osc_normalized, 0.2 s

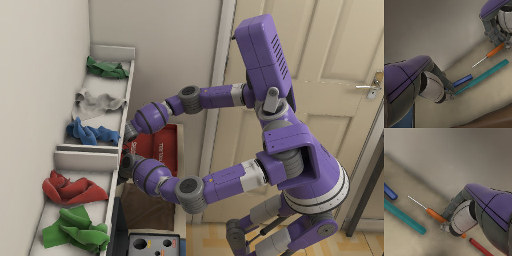R 717 -140 25, 6 0 -100, 100 8 6, 7, tips 15 34 124, 22 56 125, 4 56 125, -13 53 121. L 672 31 47, 4 0 -100, -100 6 -4, 0, tips 15 -40 125, 21 -52 126, 4 -51 125, -13 -51 122. Base. Camera 472 1266 1305, -7 -80 -59, -100 1 9

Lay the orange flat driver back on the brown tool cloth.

[0.000, 0.000, 0.000, 0.000, 0.000, 0.000, 1.00, 0.000, 0.000, 0.000, 0.000, 0.000, 0.000, 0.000, 0.000, 0.000, 0.000, 0.000, 0.000, -0.002, 0.003, 0.001, 0.000, 0.000, 0.000, 1.00, 0.008, -0.051, -0.025, -0.006, 0.035, -0.013, 0.000, 0.022, -0.010, 0.000, 0.000, 0.000, 0.000, 0.000, 0.000]
